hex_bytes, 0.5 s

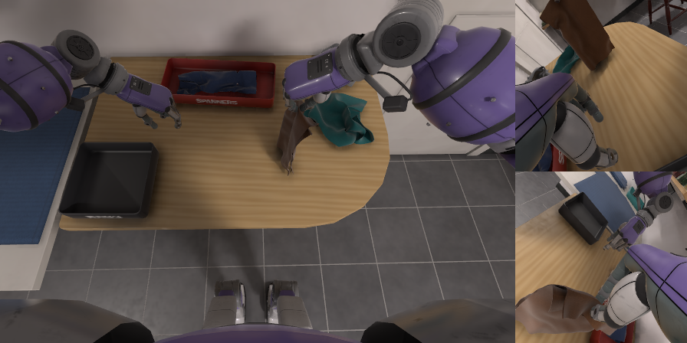R 83 407 323, 0 97 25, -100 0 0, 0, tips 14 38 124, 16 54 125, 7 45 65, -10 42 58. L -231 527 363, 0 100 -1, -100 0 -1, 26, tips 15 -18 125, 15 -75 125, 6 -43 74, -10 -40 66. Base. Head 0 66. Camera 640, 0 91 41, 100 0 0

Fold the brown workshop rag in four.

7FD833829800800800FFF80080080080080080080080080080080080080C8337F3800800800BB4800800800800800800800800800800800800800800800800800
